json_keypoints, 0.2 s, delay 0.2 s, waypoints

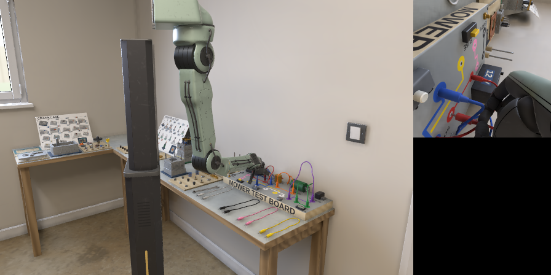R 535 417 86, 83 25 -49, -29 96 0, 0, tips 23 48 129, 26 62 131, 8 54 75, -13 52 67. Base. Camera -58 -1091 671, 16 96 -23, 99 -16 0
{"arm": {"points": [435.3, 387.0, 144.9, 538.2, 407.8, 85.9, 532.4, 427.0, 86.0], "thumb": [23.3, 47.8, 129.3], "index": [25.5, 61.8, 130.6], "middle": [8.4, 54.5, 75.4], "ring": [-13.5, 51.6, 67.0]}, "base": [0.0, 0.0, 0.000]}

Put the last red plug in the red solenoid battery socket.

{"arm": {"points": [435.4, 386.7, 136.8, 538.2, 407.5, 77.7, 532.4, 426.6, 77.7], "thumb": [26.2, 72.6, 112.3], "index": [30.3, 38.8, 112.6], "middle": [8.4, 54.5, 74.6], "ring": [-13.5, 51.8, 66.6]}, "base": [0.1, 0.0, 0.000]}
